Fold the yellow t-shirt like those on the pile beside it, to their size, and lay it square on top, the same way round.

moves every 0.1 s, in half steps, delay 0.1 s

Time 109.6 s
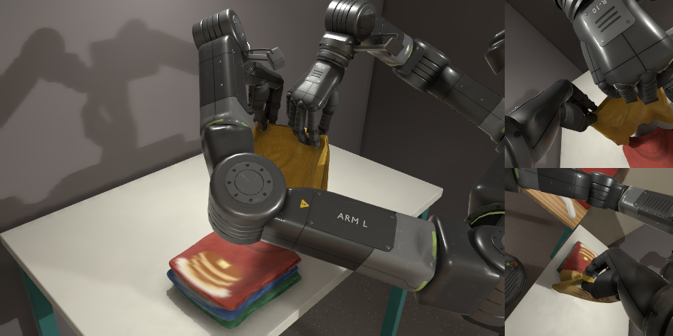C529 R531584441505600506430508429004t514535625i521555625m504555625r487551622l473551610e597565503 L509584460506600506438509422000t516467625i525452625m503451625r487453622l473451609e499575374

R536498534500506500500 L539498539500506500500 B503514513
R536498534500506500500 L541496538500506500500e511492537 B503515514
R538498537500506500500e539502530 L542498542500506500500e513490540 B504516515
R538498537502506499500e542502531 L542498542503506501500e513490540 B504516515
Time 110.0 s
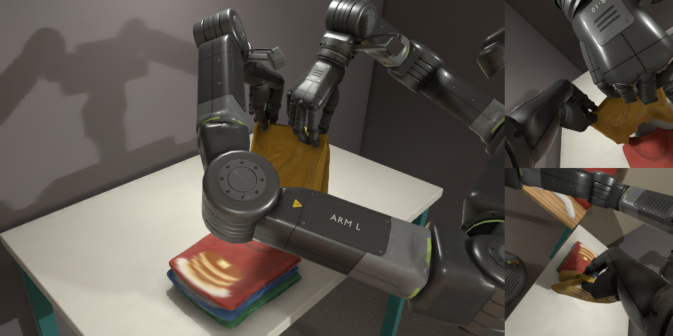C529 R531584441505600506430508429004t514535625i521555625m504555625r487551622l473551610e595566504 L509584460506600506438508422000t516467625i525452625m503451625r487453622l473451609e497574374

R541496540502506499500e544504532 L544496545502506499500 B504516515
R541498540499506498500e543506530 L546498545500506500500 B503516516
R541498540499506498500e544512532 L546498545500506500500 B504517516
R541496538500506500500 L545494543501506502500 B504516515
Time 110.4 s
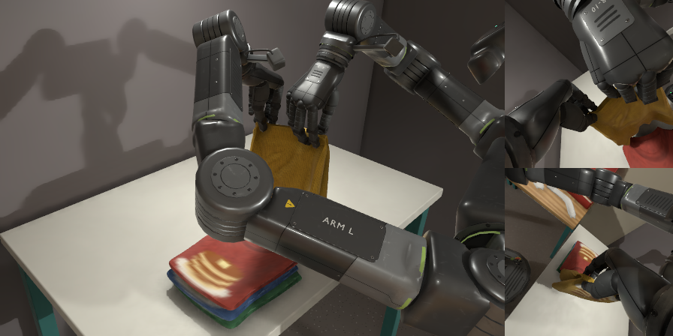C529 R531584441506600506430508429004t514535625i521555625m504555625r487551622l473551610e594567505 L509584461506600506438509422000t516467625i525452625m503451625r487453622l473451609e495573372

R538500537502506499500 L542500542500506500500 B504516515
R535498536502506499500 L540498541500506500500 B503515514
R536498534500506500500 L541498538502506499500 B503515514
R534498530500506500500 L539496535503506501500 B503514513
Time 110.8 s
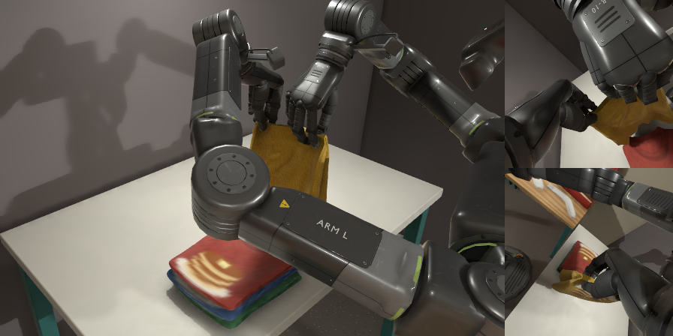C529 R531584441506600507430509429004t514535625i521555625m504555625r487551622l473551610e591569505 L509584461506600506438508422000t516467625i525452625m503451625r487453622l473451609e494572372

R531498527 L534498530e516490532 B503512512
R527498525500504500500 L529498528500504500500 B503511511
R524498522500504500500 L526498525 B503509509
R520496519 L524498522500504500500 B502508507
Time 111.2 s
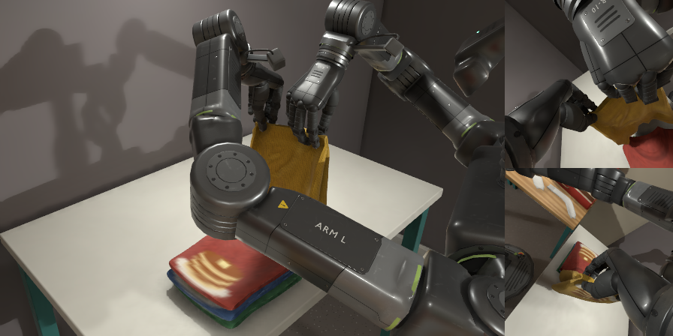C529 R531584441505600506430508429004t514535625i521555625m504555625r487551622l473551610e590571505 L509584460506600506438509422000t516467625i525452625m503451625r487453622l473451609e494570371

R516496515500502500500 L519498515 B502507506
R513498509 L513498509 B501505505
R508498503502502499500 L507496505 B501503503
R505498502
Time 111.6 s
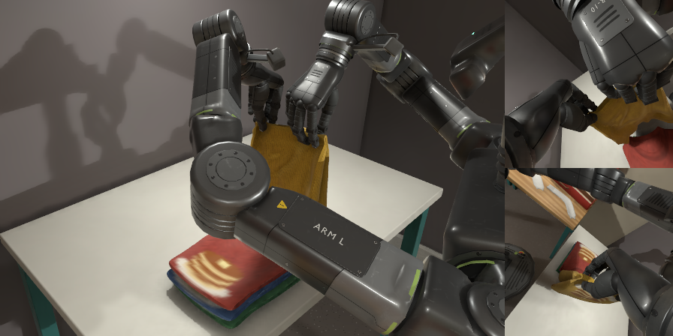C529 R530584441505600506431508429004t514535625i521555625m504555625r487551622l473551610e590572505 L509584460506600506438509422000t516467625i525452625m503451625r487453622l473451609e494570371

Re504494500
hold
hold
hold
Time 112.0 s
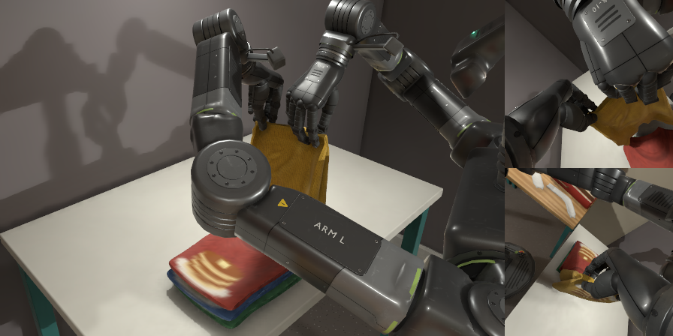C529 R531584441505600507430509429004t514535625i521555625m504555625r487551622l473551610e590571505 L509584461506600506438509422000t516467625i525452625m503451625r487453622l473451609e494570371

L500498496
L501498497500502500500
hold
hold
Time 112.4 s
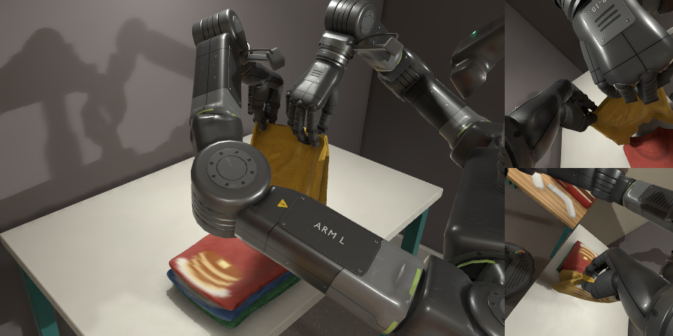C529 R531584441506600507430509429004t514535625i521555625m504555625r487551622l473551610e590571505 L509584461506600506438509422000t516467625i525452625m503451625r487453622l473451609e494570371

hold
hold
hold
hold
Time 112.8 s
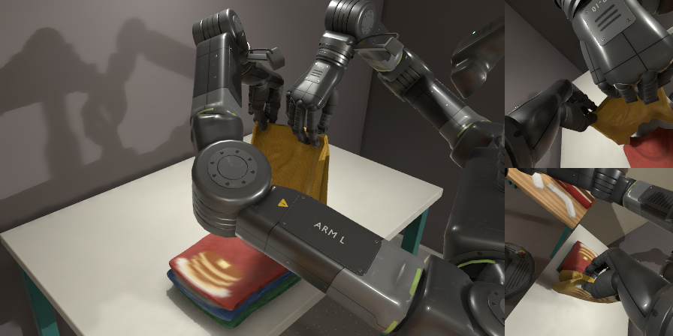C529 R531584441506600507430509429004t514535625i521555625m504555625r487551622l473551610e590571505 L509584461506600506438509422000t516467625i525452625m503451625r487453622l473451609e494570371

hold
hold
hold
hold
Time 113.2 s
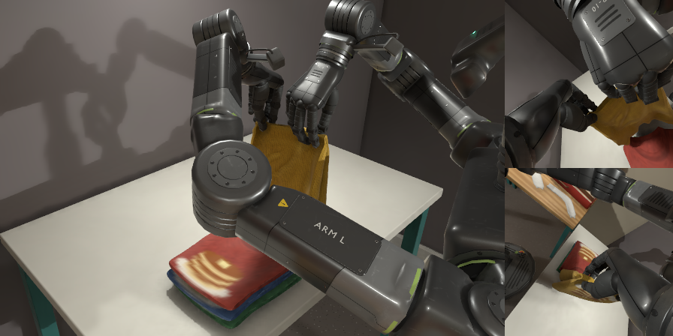C529 R531584441506600507430509429004t514535625i521555625m504555625r487551622l473551610e590571505 L509584461506600506438509422000t516467625i525452625m503451625r487453622l473451609e494570371

hold
hold
hold
hold
hold
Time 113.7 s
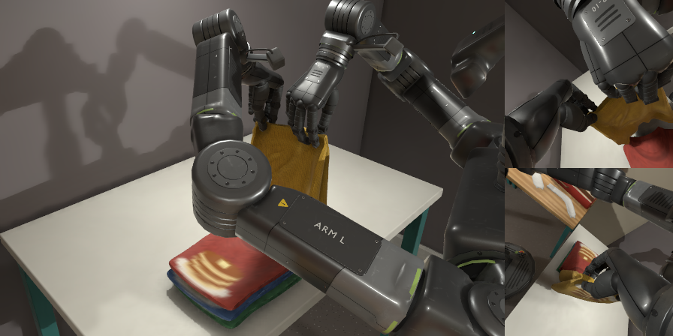C529 R531584441506600507430509429004t514535625i521555625m504555625r487551622l473551610e590571505 L509584461506600506438509422000t516467625i525452625m503451625r487453622l473451609e494570371

hold
hold
hold
R501502497502500499500 L501500497502500499500
R502506499505500496500 L504504498505500496500
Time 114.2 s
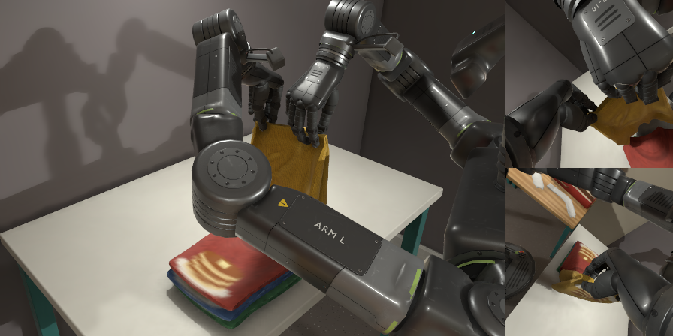C529 R531584441506600507430509429004t514535625i521555625m504555625r487551622l473551610e590571505 L509584461506600506438509422000t516467625i525452625m503451625r487453622l473451609e494570371

R504508498506500495500 L504508498506500495500
R504510500506502495500 L502512499508500494500
R504512500508502494500 L504514500508500494500
R504516500509500491500 L505514502508500494500
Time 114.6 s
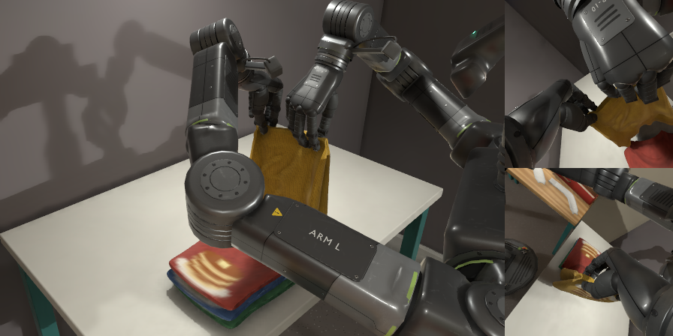C529 R531587442510599512430515430004t514535625i521555625m504555625r487551622l473551610e589571504 L509587462510599511438515423000t516467625i525452625m503451625r487453622l473451609e492574369

R504516500509500491500 L504516500510500493500
R502518499507500492500 L502518499509500491500
R502520499508500494500 L504520498509500491500
R502522499508500494500 L504520498508500494500
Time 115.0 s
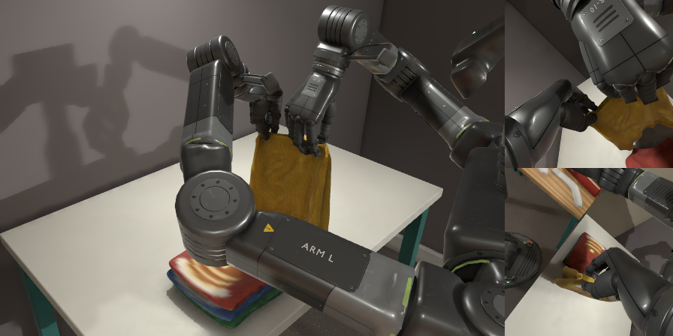C529 R532591443515597517431523431004t514535625i521554625m504555625r487551622l473551610e587571503 L510591462516597517439523424000t516467625i525452625m503451625r487453622l473451609e490580367

R504520498508500494500 L501522497508500494500
R503520496508500494500 L501522497508500494500
R501520497508500494500 L501518497506500495500
R501520497506500495500 L501518497506500495500
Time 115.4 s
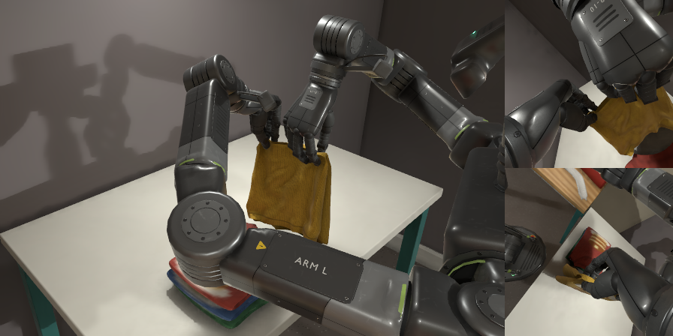C529 R532595443519596522432529432004t514535625i521554625m504554625r487551622l473551610e586572503 L511595463519596522440529425000t516466625i525452625m503451625r487453622l473451609e488585365

R501516497505500496500 L501518497505500496500
R501514497503500496500 L501516497505500496500
R501512497503500496500 L501512497
R501510497504500498500 L501510497e498506496
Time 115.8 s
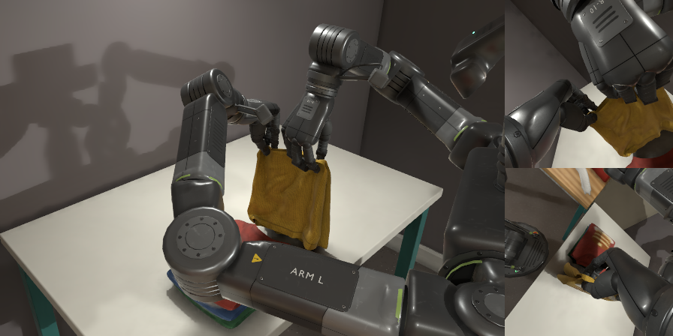C529 R532599443522594524434533433004t514535625i521554625m504554625r487551622l473551610e584572502 L511599463522594525441534426000t516466625i525452625m503451625r487453622l473451609e487589363

L501504497502500499500e498500496
hold
hold
hold
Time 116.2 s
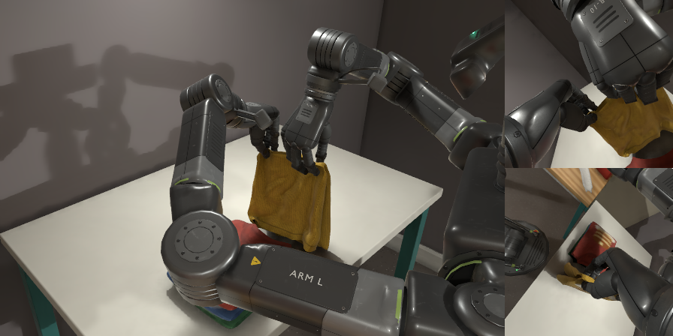C529 R532600443523594526434534433004t514535625i521554625m504554625r487551622l473551610e584573502 L511600463523594526441534427000t516466625i525452625m503451625r487453622l473451609e487590362

R501498497
hold
R499498494 L500498496
hold
L500498496
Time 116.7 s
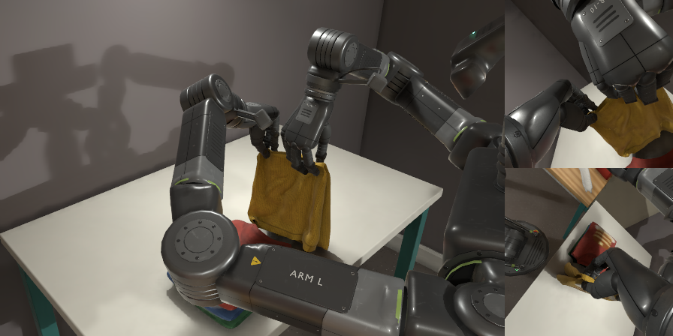C529 R532600443523594526434534433004t514535625i521554625m504554625r487551622l473551610e584573502 L511600463523594526441534427000t516466625i525452625m503451625r487453622l473451609e487590362

R501498497
hold
hold
hold
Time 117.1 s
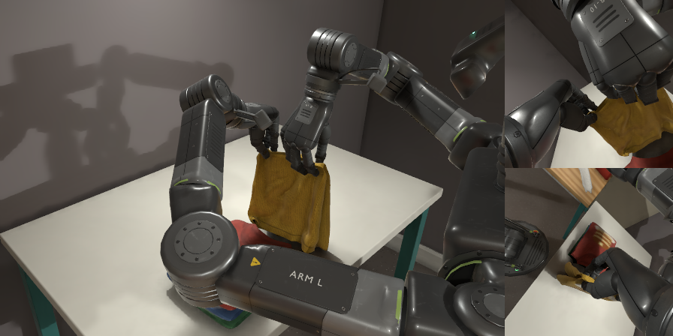C529 R532600443523594526434534433004t514535625i521554625m504554625r487551622l473551610e583573502 L510600462523594526441534427000t516466625i525452625m503451625r487453622l473451609e487590362

hold
hold
hold
hold
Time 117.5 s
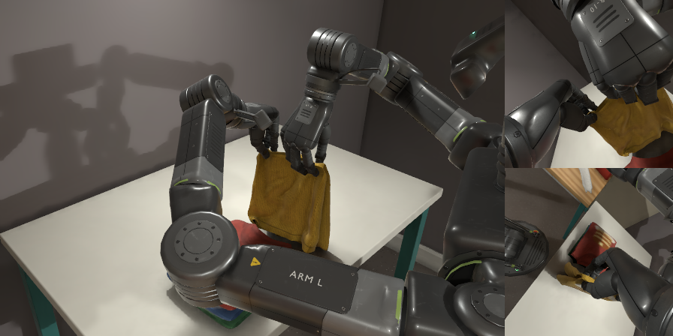C529 R532600443523594526434534433004t514535625i521554625m504554625r487551622l473551610e583573502 L510600462523594526441534427000t516466625i525452625m503451625r487453622l473451609e487590362

R498498492 L497498493
R494498487 L492498488
R489498486 L488498484
R488498484502502499500 L487498482
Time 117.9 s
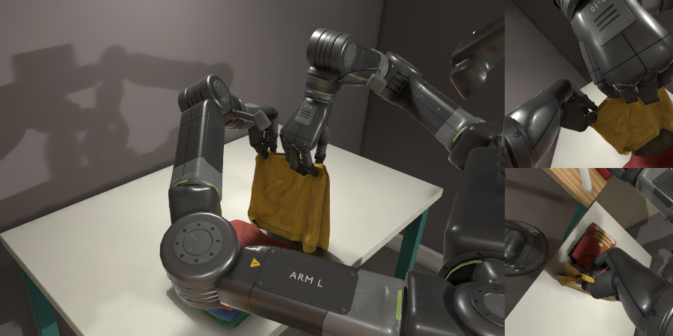C529 R531600442523594526434534433004t514535625i521554625m504554625r487551622l473551610e582573501 L510600462523594526441534427000t516466625i525452625m503451625r487453622l473451609e486591361

R484500481e480490485 L486498480502500499500
R483500479502500499500e480490485 L485500478
R482500477 L482502477501500497500
R482500476502500499500 L480502476
